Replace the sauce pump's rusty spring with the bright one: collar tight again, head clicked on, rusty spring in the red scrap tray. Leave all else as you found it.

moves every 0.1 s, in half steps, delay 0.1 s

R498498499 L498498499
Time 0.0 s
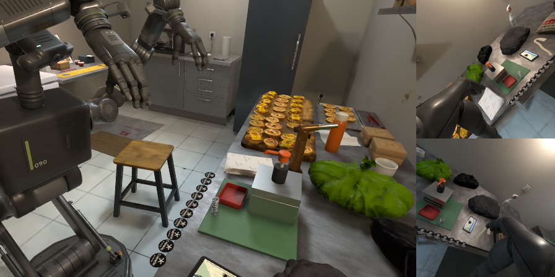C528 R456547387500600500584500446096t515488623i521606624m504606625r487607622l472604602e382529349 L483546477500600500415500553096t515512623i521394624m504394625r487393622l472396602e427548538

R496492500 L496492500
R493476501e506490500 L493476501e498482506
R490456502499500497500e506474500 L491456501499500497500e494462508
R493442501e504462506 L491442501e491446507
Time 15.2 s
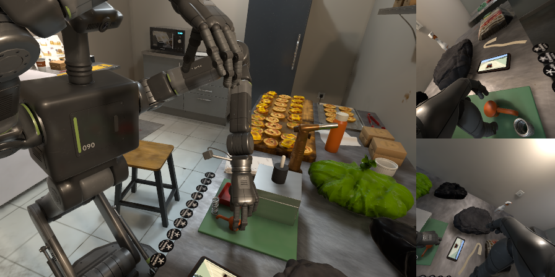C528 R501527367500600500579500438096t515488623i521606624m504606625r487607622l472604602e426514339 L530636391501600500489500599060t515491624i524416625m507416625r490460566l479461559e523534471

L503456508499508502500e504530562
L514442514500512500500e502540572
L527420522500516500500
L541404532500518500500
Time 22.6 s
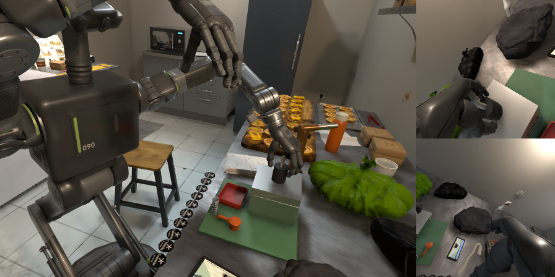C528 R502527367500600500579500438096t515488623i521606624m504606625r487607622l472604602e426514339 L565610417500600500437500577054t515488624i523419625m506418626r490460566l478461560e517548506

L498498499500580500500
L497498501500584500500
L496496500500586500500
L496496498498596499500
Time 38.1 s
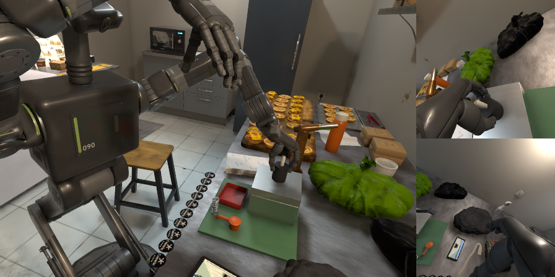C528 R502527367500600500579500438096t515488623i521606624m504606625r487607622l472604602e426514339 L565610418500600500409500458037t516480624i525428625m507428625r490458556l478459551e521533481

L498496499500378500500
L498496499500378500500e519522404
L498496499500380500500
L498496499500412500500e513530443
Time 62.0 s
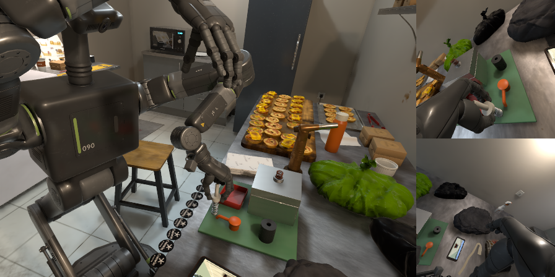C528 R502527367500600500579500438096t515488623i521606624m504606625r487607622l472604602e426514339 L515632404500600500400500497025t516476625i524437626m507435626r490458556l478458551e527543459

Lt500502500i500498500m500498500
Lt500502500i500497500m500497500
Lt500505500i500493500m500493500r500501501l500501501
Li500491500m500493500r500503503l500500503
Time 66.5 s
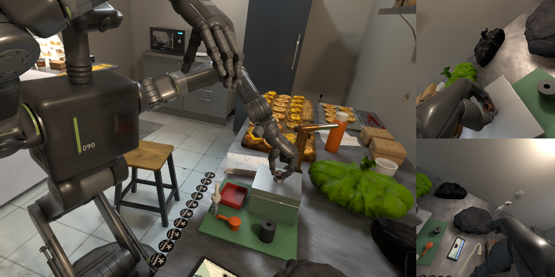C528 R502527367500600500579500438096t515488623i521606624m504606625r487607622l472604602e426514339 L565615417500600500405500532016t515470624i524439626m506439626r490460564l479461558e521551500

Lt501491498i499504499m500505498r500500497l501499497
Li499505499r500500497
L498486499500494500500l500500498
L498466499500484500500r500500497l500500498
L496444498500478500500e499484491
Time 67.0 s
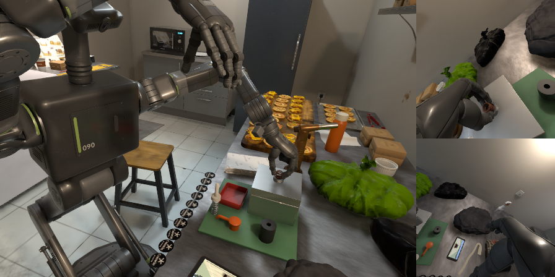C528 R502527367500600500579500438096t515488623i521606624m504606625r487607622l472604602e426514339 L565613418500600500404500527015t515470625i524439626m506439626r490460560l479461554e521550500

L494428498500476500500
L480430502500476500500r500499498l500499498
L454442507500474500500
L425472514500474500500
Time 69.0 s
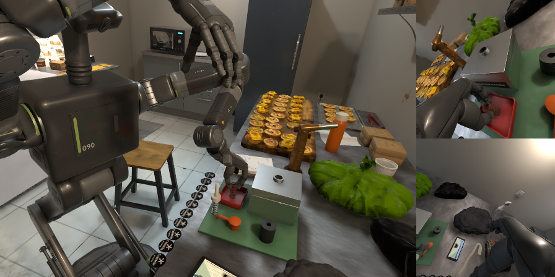C528 R502527368500600500579500438096t515488623i521606624m504606625r487607622l472604602e426514339 L531635424500600500407500463015t515469624i524440625m507439625r490457556l478459551e527548479

hold
Lt501491498i499504499m499506498
Lt500497499i500501499m500502499
Lt500501500i500499500m500499500
Lt500501500i500499500
Lt500501500i500498500m500498500
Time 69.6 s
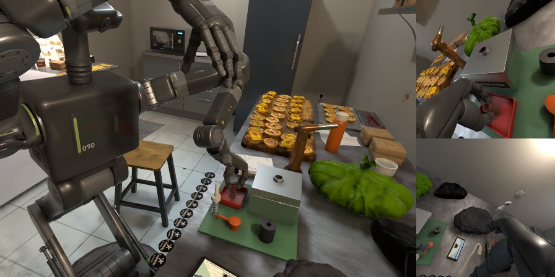C528 R502527367500600500579500438096t515488623i521606624m504606625r487607622l472604602e426514339 L531635424500600500407500463018t515471624i524438625m507438626r490457556l478459551e527548479

Lt500502500i500497500m500497500
Lt500506500i500493500m500493500r500501501l500501501
Lt500511500i500489500m500489500r500501502l500501504
Lt500514500i500485500m500485500r500502506l500501503
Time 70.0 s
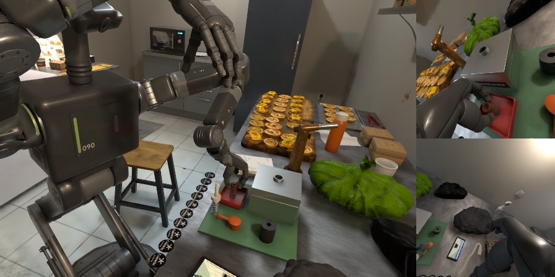C528 R502527367500600500579500438096t515488623i521606624m504606625r487607622l472604602e426514339 L531635424500600500407500463034t515479625i524430625m507429626r490458557l478460553e527548479

Lt500511500i500487500m500487500r500501504l501501506
Lr500503504l501501504
Lr500502503l501501504
Lr500501503l500500502
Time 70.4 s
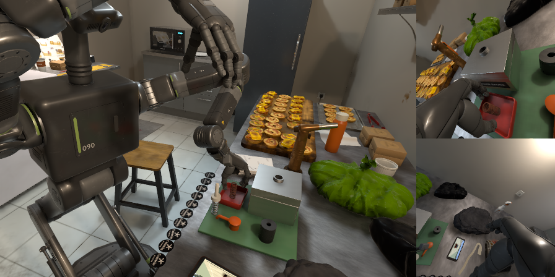C528 R502527367500600500579500438096t515488623i521606624m504606625r487607622l472604602e426514339 L531635424500600500407500463053t515487625i524419625m507418626r490461562l479461558e527548479

Lr500500502
L498494499l500500501
L498478499500508500500r500499502
L496456498500514500500
L488432488500518500500
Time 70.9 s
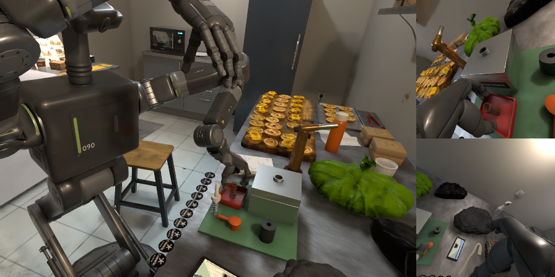C528 R502527367500600500579500438096t515488623i521606624m504606625r487607622l472604602e426514339 L531632424500600500406500466054t515488625i524419625m507418626r490460565l478461560e526546482

L475418472501520498500
L457420452501522498500
L445432436500520500500
L437450428500520500500e492460432
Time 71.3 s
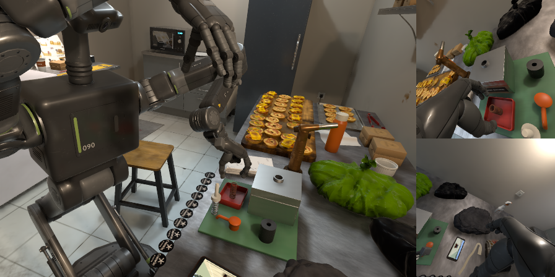C528 R502527368500600500579500438096t515488623i521606624m504606625r487607622l472604602e426514339 L525618417500600500402500480054t515487625i524419625m507418626r490460566l478461560e523536478

L441468430500520500500e495472429
L455492451500520500500
L471506471499518502500
L486508488499512502500
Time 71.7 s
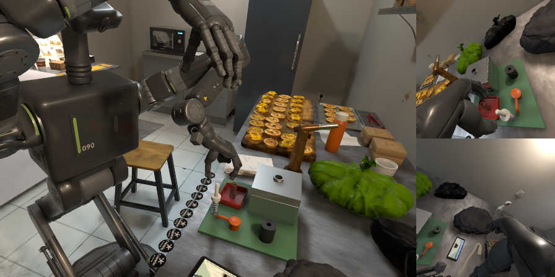C528 R502527367500600500579500438096t515488623i521606624m504606625r487607622l472604602e426514339 L515613405501600500400501493054t515488625i524419625m507418626r490460566l478461560e522532467

hold
hold
hold
L497522501t500497500i500503500m500503500
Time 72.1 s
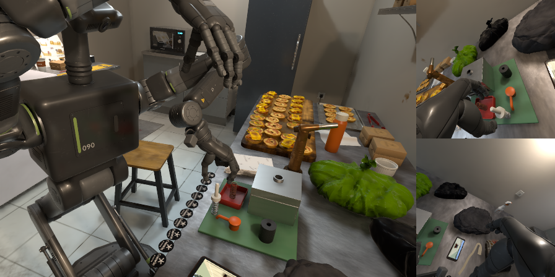C528 R502527368500600500579500438096t515488623i521606624m504606625r487607622l472604602e426514339 L514614404500600500400500497054t515488625i524419625m507418626r490460566l478461560e522532466

L497548501t500495500i500505500m500505500
L495570502m500505500
L496574500t500495500i500505500m500506500e519544465
L498568499t500496500i500505500m500506500e519546471
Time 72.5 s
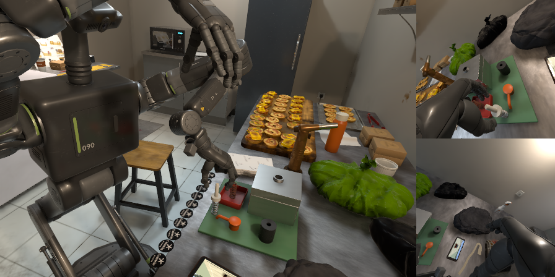C528 R502527367500600500579500438096t515488623i521606624m504606625r487607622l472604602e426514339 L514626404500600500400500497044t515483625i524424625m507424626r490460566l478461560e525538461

L498560499t500496500i500505500m500506500e515542474
L498540499t500496500i500505500m500506500e510528482
L497524501t500496500i500505500m500506500e508522492
Lt500495500i500505500m500506500
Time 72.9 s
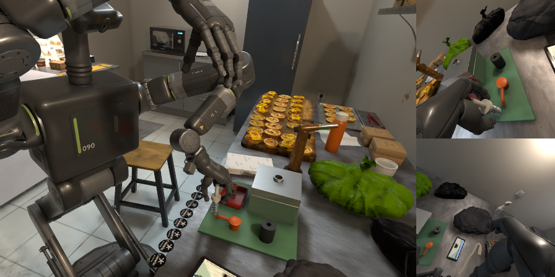C528 R502527367500600500579500438096t515488623i521606624m504606625r487607622l472604602e426514339 L514635404500600500400500497034t515479625i524429625m507430626r490460566l478461560e527545457

Lt500495500i500505500m500506500
Lt500495500i500505500m500506500
L496498498t500495500i500506500m500506500
Lt500495500i500506500m500506500
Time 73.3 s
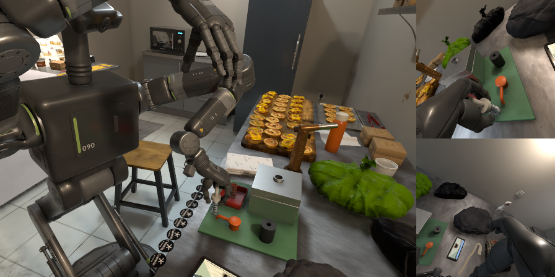C528 R502527367500600500579500438096t515488623i521606624m504606625r487607622l472604602e426514339 L514636404500600500400500497021t515473625i524436626m507438626r490460566l478461560e528546457

Lt500495500i500506500m500506500
Lt500499500i499506500m500501500
L497498501t500495498i499502499m499503498
Lt501489497i499503498m499505497r500500498l500500498
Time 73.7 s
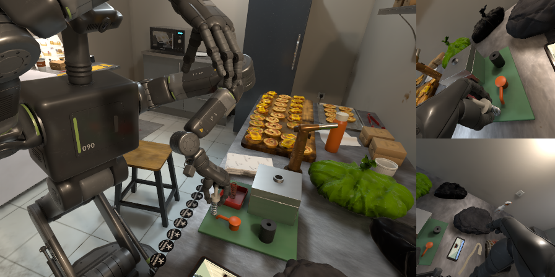C528 R502527367500600500579500438096t515488623i521606624m504606625r487607622l472604602e426514339 L514636404500600500400500497017t515472625i524441626m507440627r490460566l478461560e528546457

Lt501485496i499504498m499507497r500500497l501500497
Lt500489498m500505498
L498486499501504498500r500500497l501499497
L498466499502508496500r500500497
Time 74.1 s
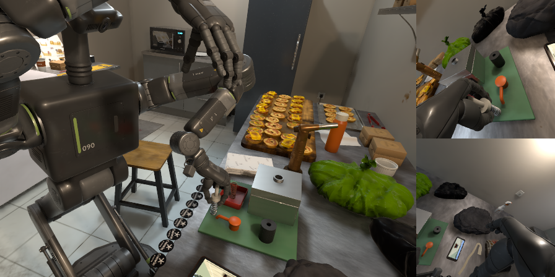C528 R502527367500600500579500438096t515488623i521606624m504606625r487607622l472604602e426514339 L514636405500600500400500497015t515470625i524440626m506441626r490460563l479461557e527545457

L508438501504512495500l500500498
L524414506504514495500t500490497r500500497l500500498
L543404511504514495500t500489497i499506498m500506497l500500498
L562406517504514495500t500488496m500507497r500499497l500499498e479470602
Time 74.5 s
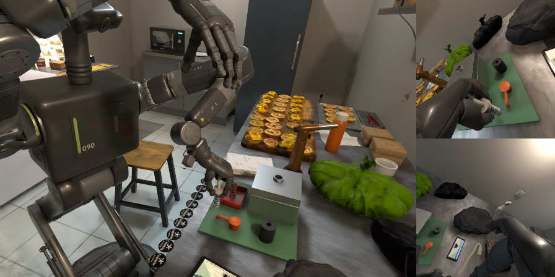C528 R502527367500600500579500438096t515488623i521606624m504606625r487607622l472604602e426514339 L518623405503600502400503506015t515470625i524440626m506441626r490460560l479460554e524536468

L578414520504514495500t500487496i499507498l500499498
L590424523502514494500l500499498
L597434523502514494500r499499498
L600442525504514495500l500499499
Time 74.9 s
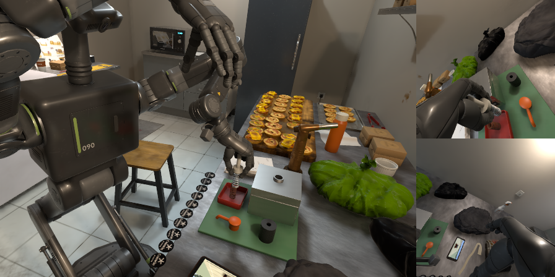C528 R502527368500600500579500438096t515488623i521606624m504606625r487607622l472604602e426514339 L534607410506600504401505515014t515470624i524440626m507441626r490459557l478459552e520535487

L602452525504516495500
L606466527505516493500r500498499
L597484523503514493500e501534535
L575506518505514493500e504530521
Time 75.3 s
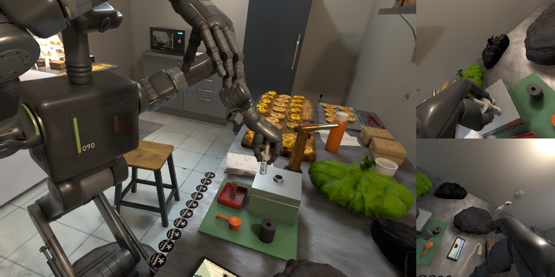C528 R502527367500600500579500438096t515488623i521606624m504606625r487607622l472604602e426514339 L556599415509599506404508525014t515470624i524440626m507441626r490458556l478458551e518540497

L547520513502512494500
L519524506
L502516501
hold
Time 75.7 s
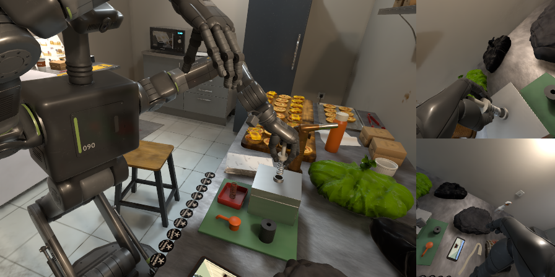C528 R502527367500600500579500438096t515488623i521606624m504606625r487607622l472604602e426514339 L565603417512599506406510532014t515470624i524440626m507441626r490457556l478458551e519543498

hold
hold
L498498499
L498502499502500496500
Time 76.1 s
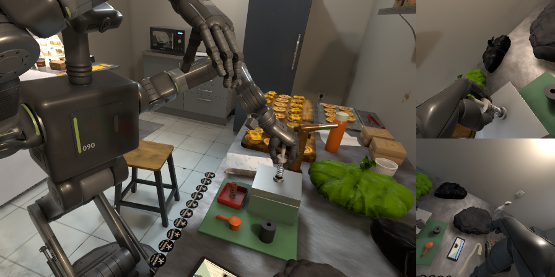C528 R502527367500600500579500438096t515488623i521606624m504606625r487607622l472604602e426514339 L565604417512599506406510532014t515470624i524440626m507441626r490457556l478458551e519543498

L498504499500500494500
L494506498
L493506497
L489506495
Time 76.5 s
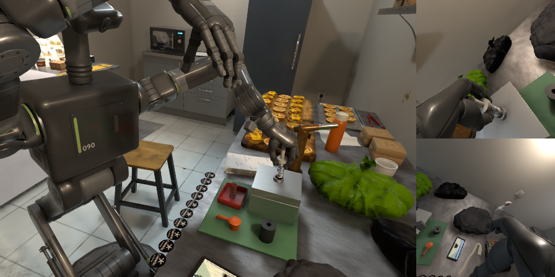C528 R502527367500600500579500438096t515488623i521606624m504606625r487607622l472604602e426514339 L564605417515599506406512532014t515470624i524440626m507441626r490457556l478458551e519544498

L493506497
L497506501498500504500
L503506503496500509500
L505506504494500510500
